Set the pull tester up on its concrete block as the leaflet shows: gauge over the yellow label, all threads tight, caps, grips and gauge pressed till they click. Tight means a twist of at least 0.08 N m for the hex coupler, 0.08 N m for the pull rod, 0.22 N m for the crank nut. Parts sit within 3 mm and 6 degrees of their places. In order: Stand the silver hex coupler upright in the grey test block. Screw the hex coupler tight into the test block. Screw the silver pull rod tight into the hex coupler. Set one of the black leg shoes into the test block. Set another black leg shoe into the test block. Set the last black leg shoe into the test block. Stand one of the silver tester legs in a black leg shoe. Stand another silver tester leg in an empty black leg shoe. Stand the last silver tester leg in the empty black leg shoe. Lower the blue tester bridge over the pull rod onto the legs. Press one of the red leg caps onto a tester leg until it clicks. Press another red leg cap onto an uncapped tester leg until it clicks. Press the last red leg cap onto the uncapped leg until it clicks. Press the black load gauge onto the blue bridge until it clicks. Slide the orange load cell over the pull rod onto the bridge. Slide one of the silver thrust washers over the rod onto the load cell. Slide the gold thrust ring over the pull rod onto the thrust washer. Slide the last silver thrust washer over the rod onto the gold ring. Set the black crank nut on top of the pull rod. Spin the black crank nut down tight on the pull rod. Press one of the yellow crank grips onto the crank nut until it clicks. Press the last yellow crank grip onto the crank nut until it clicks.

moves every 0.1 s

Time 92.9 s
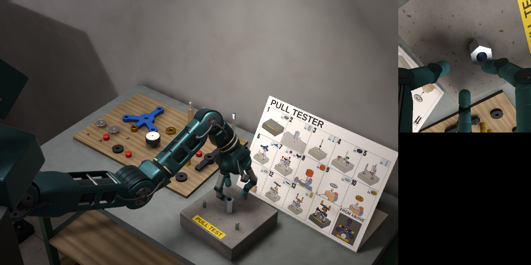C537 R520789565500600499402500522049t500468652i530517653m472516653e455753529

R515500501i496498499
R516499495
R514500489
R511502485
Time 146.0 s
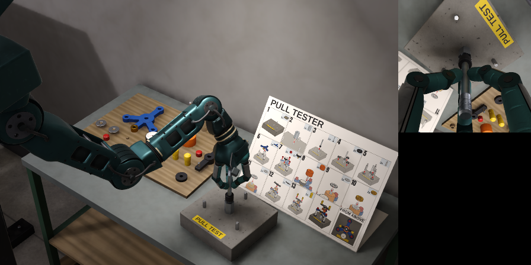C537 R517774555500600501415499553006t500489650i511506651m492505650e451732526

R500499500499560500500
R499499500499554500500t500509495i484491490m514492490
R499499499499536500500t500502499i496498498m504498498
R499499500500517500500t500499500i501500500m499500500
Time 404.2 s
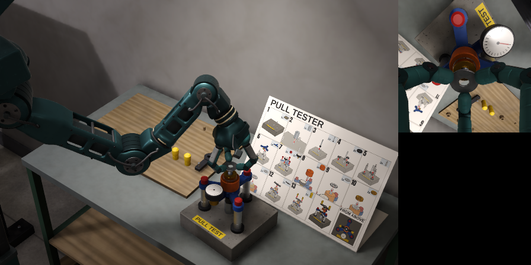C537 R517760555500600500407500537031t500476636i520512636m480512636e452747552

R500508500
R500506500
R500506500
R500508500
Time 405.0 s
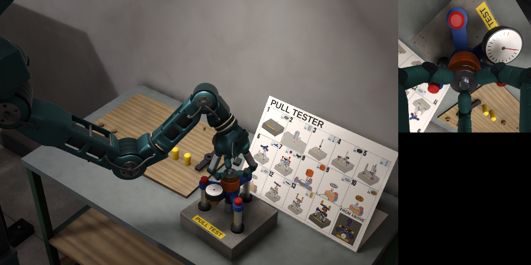C537 R517766555500600500407500537031t500475636i520512636m480512636e450750552

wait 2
Rt500505498i492496496m506495497
Rt500502499i497499499m502498499
Rt500499500i501500500m499500500
Rt500498500i501501500m499501500
Rt500497500i502501500m498501500
Rt500497500i503502500m497502500
Rt500495500i506504500m494503500
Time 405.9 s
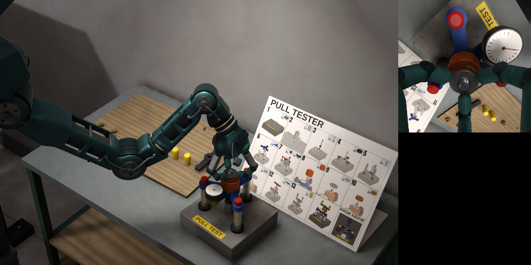C537 R517766555500600500407500537036t500473636i522513636m478513636e450750552

hold
Rm496502500
hold
R500498500
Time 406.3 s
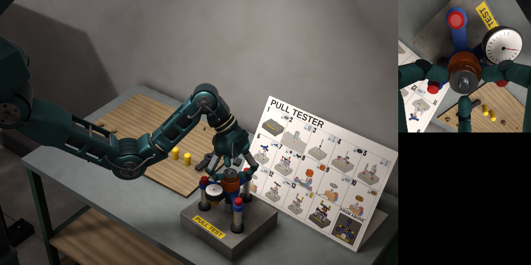C537 R517766555500600500407500537046t500469636i527516636m473516636e450750552

R500491500
R500482500
R500478500
R500479500
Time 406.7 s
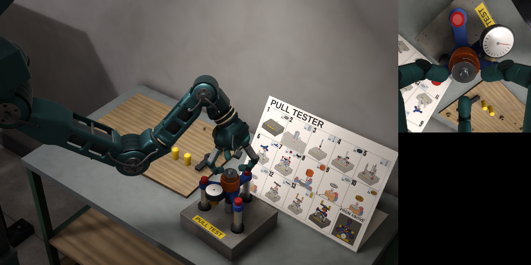C537 R517759555500600500407500537046t500469636i527516636m473516636e452747552

R500487500
hold
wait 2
Rt500498503i502501503m498501503
Rt500487511i512507511m488507511
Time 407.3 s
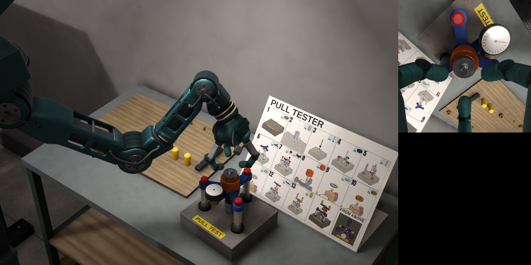C537 R517757555500600500407500537047t500468637i528516637m472516637e454745553

Rt500471517i528516517m472516517
Rt500460513i537521513m463521513
Rt500464505i533519505m467519505
Rt500475500i521512500m479512500
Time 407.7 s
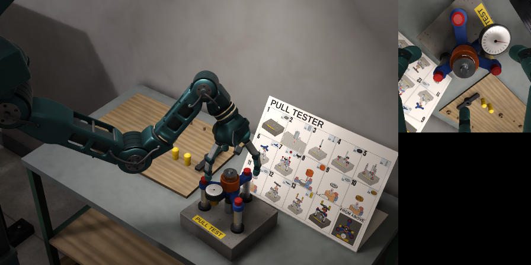C537 R517757555500600500407500537138t500424653i567539653m433539653e454745553

Ri509505499m491505499
hold
hold
R499502508500498500500t500511500i495497500m505497500
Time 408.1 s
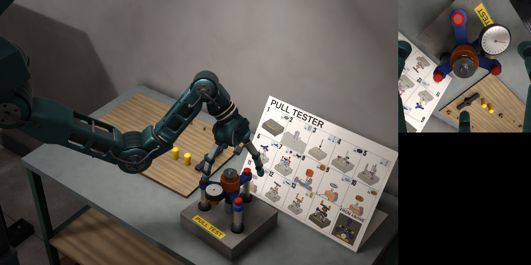C537 R517757555500600500407500537148t500416653i572542653m428542653e454745553

R498506517500497500500t500513500i491495500m509495500
R495511529500495500500i491495499m509495499
R493514539500493500500t500507499i491495499m509495499
R490517547500491500500t500505499i491495499m509495499
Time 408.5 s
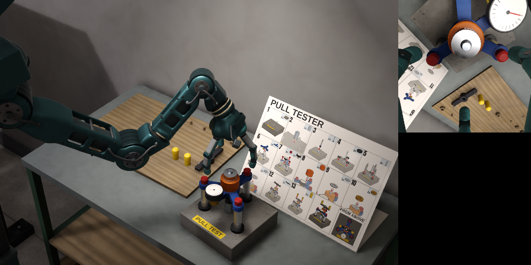C537 R515762568500600500404500529123t500431653i561535652m439535652e451747558

R488519549500491500500t500504500i490494500m510494500
R485521549500491500500t500505500i489494500m511494500
R484523547500491500500t500507500i489494500m511494500
R484530541501492500500t500508500i489494500m511494500
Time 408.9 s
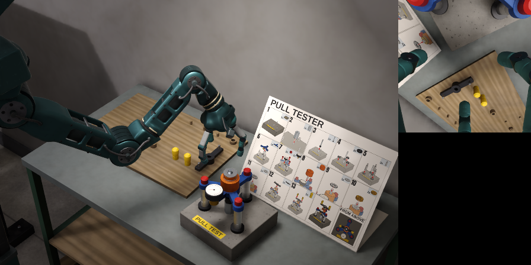C537 R509770586500600499402500517102t500436652i550529652m450529652e444751567

R486538534501493500500t500508500i489494500m511494500
R490543523t500508500i489494500m511494500
R494543514500498499500t500508500i490494500m510494500
R498535506t500508500i496498500m504498500
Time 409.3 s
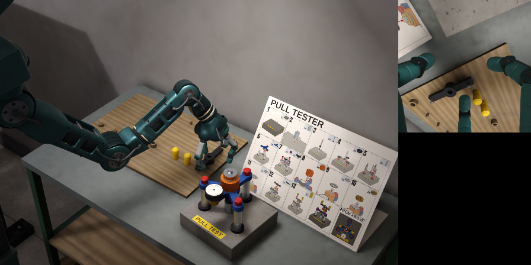C537 R505789597500600499401500510074t500448652i536521652m464521652e436757569

R499524501501499500500t500510500i496498500m504498500
R500512499t500512500i497498500m503498500
R500504499t500504500i499499500m501499500
Rt500503500i493496499m507496499
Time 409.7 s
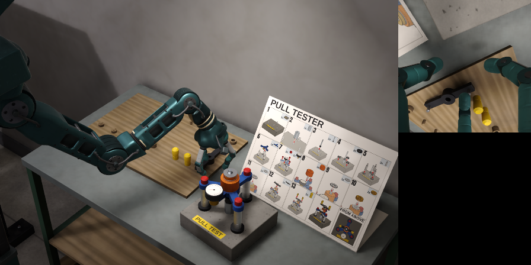C537 R505794597500600500400500510063t500458653i533519652m467519652e434759568

Rt500502500i499499500m501499500
Ri498499500m502499500
Rt500508498i493496498m507496498
R500497500t500501500i501500500m499500500
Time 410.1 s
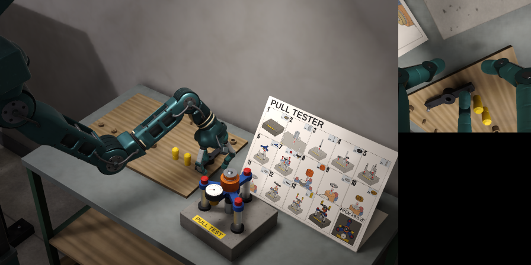C537 R505793597500600500400500510051t500463652i528516651m472516651e434759568

R500491500t500501500e500492500
R500483500t500499501i505503501m495503501e500483500
R500476500e500477501
R500473500e501476501
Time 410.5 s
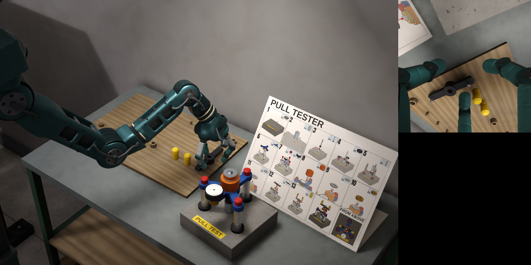C537 R505785597500600500400500510058t500462652i532518652m468518652e434754568

R500475500e501477501
R500477500e500478500
R499481500e499479500
R500488500e498484499
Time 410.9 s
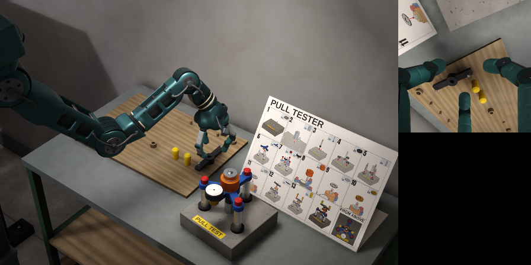C537 R505776597500600500400500510058t500462652i532519652m468519652e434744568

hold
hold
R500500500
hold
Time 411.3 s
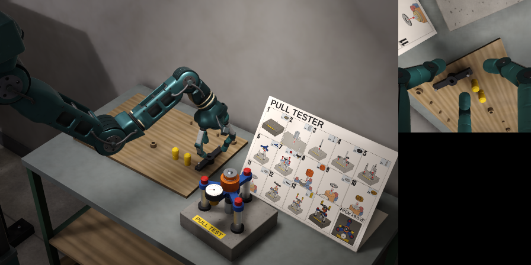C537 R505776597500600500400500510058t500462652i532519652m468519652e434742568

hold
R500504505500497500500
R500509511500493500500
R500516520500489500500
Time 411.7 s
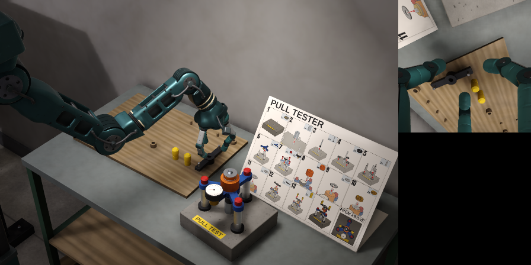C537 R505779600500600500400500503058t500462652i532519652m468519652e434742568

R501522527500485499500
R500528534500482499500
R499530536500480500500
R497529535500480500500
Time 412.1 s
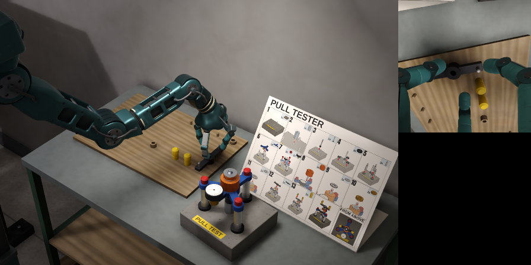C537 R505790614499600499403499477058t500462652i532519652m468519652e434741573

R497524531500483499500
R497518524501487499500
R499512516501491499500
R499507508
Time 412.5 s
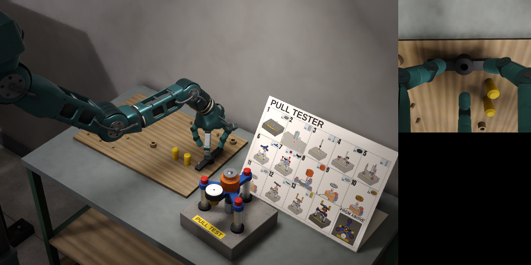C537 R504797622500600499408500462058t500462652i532519652m468519652e434738577

hold
hold
hold
R502506497500500501500
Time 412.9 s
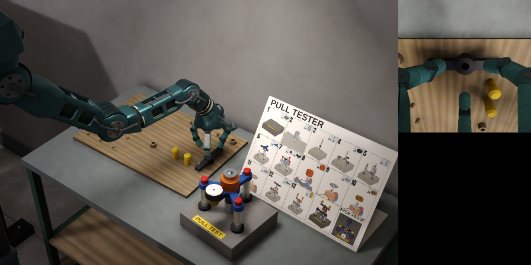C537 R504798623501600500408501461058t500462652i532519652m468519652e434738577

R503512496
R503517497
R502519499501500500500
R501519499
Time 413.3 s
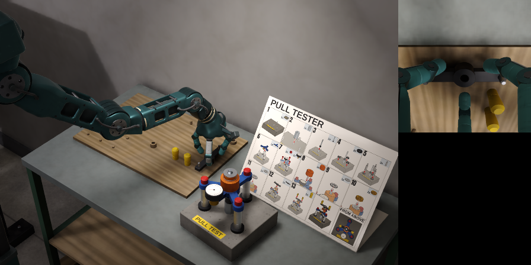C537 R505805622499600500408500461058t500462652i532519652m468519652e436736577

R500516500
R499509500
hold
R500500500
Rt500503500i498499500m502499500
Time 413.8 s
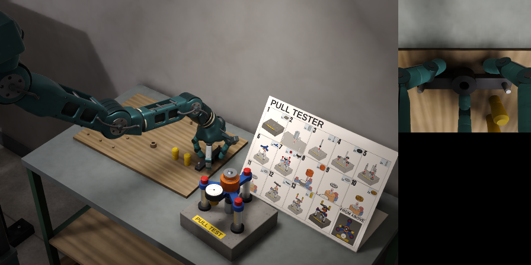C537 R505809622500600500408500461058t500462652i532519652m468519652e437735577

Rt500505500i496498500m504498500
Rt500505500
Rt500505500i496498500m504498500
Rt500505500i496498500m504498500
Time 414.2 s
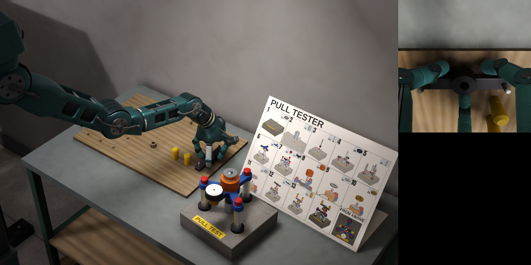C537 R505809622500600500408500461049t500468652i529517652m471517652e437735577

Rt500505500m504498500
Rt500505500i496498500m504498500
Rt500505500i496498500m504498500
Rt500505500m499500500
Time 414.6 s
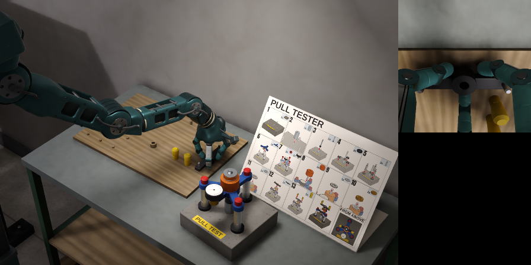C537 R505808622500600500408500461040t500474652i525514652m474515652e437735577

Rt500505500i496498500
Rt500505500i496498500
Rt500501500
Ri496498500
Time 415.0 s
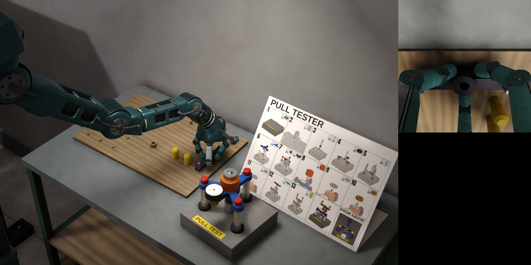C537 R505809622500600500408500461034t500478653i520511652m473516652e437735577

Ri496498500
Ri496498500
Ri496498500
Rt500501500i499500500
Rt500506498i493496497m507496498
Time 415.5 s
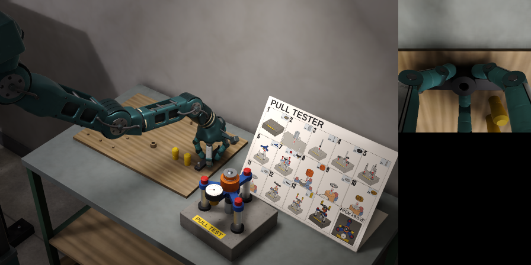C537 R505809622500600500408500461033t500478653i518510653m473516652e437735577

Rt500509496i490494494m511494496
Rt500509496i489494494m512493496
Rt500509496i489494494m514492495
Rt500510496i488493494m516491494
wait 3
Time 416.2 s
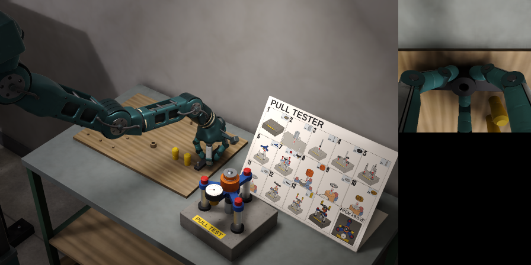C537 R505809622500600500408500461027t500481652i515508651m474515652e437735577

hold
hold
R500498501
hold
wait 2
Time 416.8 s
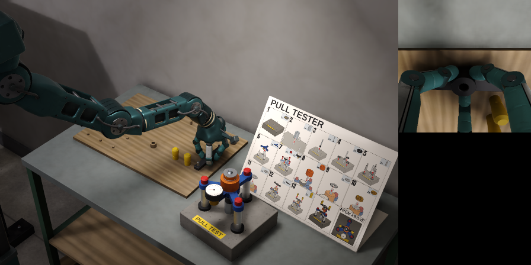C537 R505809622500600500408500461027t500481652i514508651m474515652e437735577

R500490499
R501480497
R504471490500503500500
R508467481500506500500t500510495i487494493m517490492
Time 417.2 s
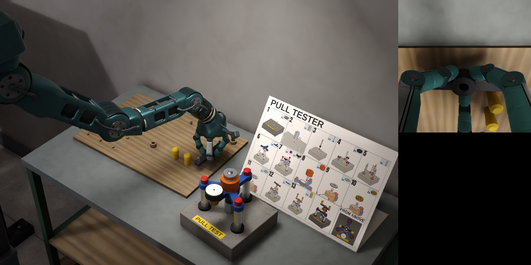C537 R505802621500600500408500462027t500482652i514508651m474515652e435737576

R513463469500509500500t500512494i485492492m519489491
R515464459500512501500t500514493i483491490m521487489
R516463453500514501500i482491490m522487489
R515463452499514500500i483491490
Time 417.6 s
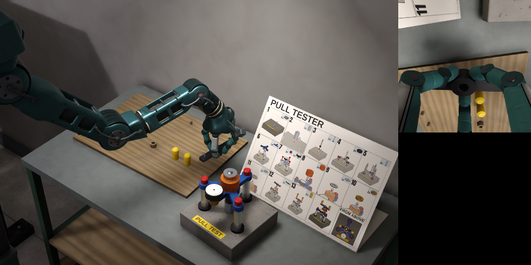C537 R511787605500600501403500477026t500482651i514508651m474515652e437739569

R513463452499514500500i483491490
R510462452500514500500
R509462452500515500500
R507462452499515501500
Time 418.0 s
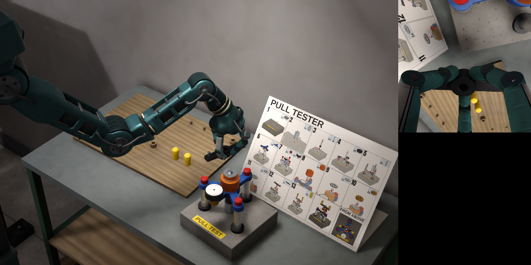C537 R516772585500600501400500498026t500482651i514508651m474515652e441739562

R505462452499514501500i483492490m522487489
R504462452499514500500i483492490
R502463453500514500500i483492490
R500465458500513500500i483492490m522487489
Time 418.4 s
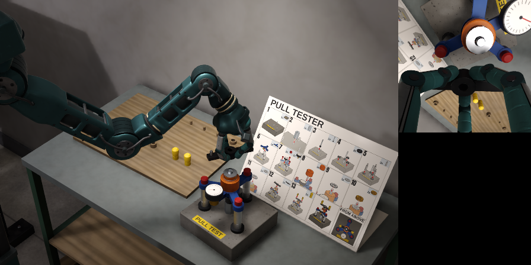C537 R518756565500600501402500519026t500482651i514508651m474515652e447735555

R499473467500510501500i483492490m522487489
R499481478499507501500i483492490m522487489
R499490489i483492490m522487489
R500496497i483492490
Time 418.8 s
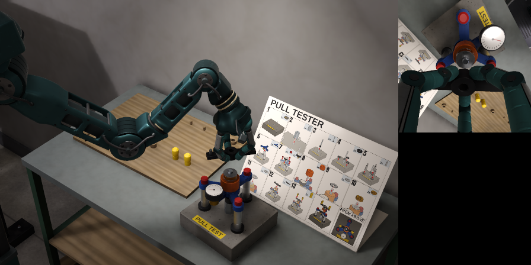C537 R518748555500600500404500529026t500482651i514508651m474515652e450732551

R500499500500500500500i483492490
Ri483492490
R499500500i483492490m522486488
R499505498501499500500i483492490
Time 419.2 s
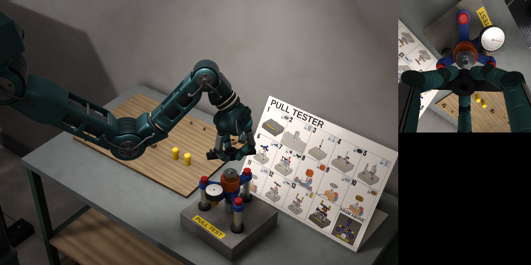C537 R518749555500600500404500529026t500482651i514508651m474515652e450732551

R499511497501498499500i483492490
R499515496501498499500i483493490
R498515496502498499500i483493490
R499513497i483493490
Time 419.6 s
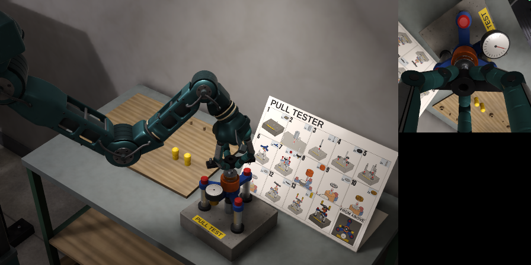C537 R517754553501600502404500526026t500482651i514508651m474515652e447736549

R499511498i483493490
R500509500i483493490
R499508500500502500500i483493490
R498504500500513500500i483493490m522486488
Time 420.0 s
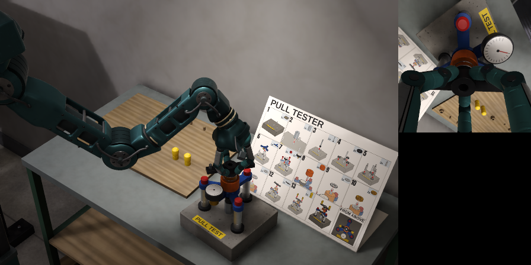C537 R517759553501600503404500529026t500482651i514508651m474515652e446738548

R498501501500526500500i483493491m522487489
R498501502500536500500i483493491m522486489
R497501502500540501500t499514493i483493491m522486489
R497501502500539501500t499514493i483493491m522486488
